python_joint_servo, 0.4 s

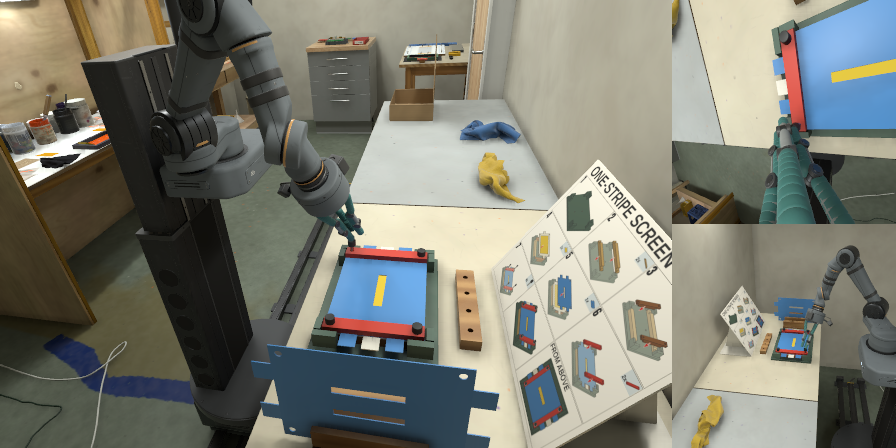R joints 79 -56 30 131 57 40 -126, 424 -128 98, 25 46 -85, 55 -79 -26, 13. Torso joints 771. Base. Camera 583 -860 572, -22 83 -52, 97 22 -7
arm.servo_j([1.380, -0.984, 0.525, 2.292, 0.992, 0.693, -2.200])
arm.gripper.move(0.013)
torso.move(0.771)
base.move(0.000, 0.000, 0.000)

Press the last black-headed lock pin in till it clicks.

arm.servo_j([1.393, -1.002, 0.563, 2.286, 1.042, 0.677, -2.246])
arm.gripper.move(0.000)
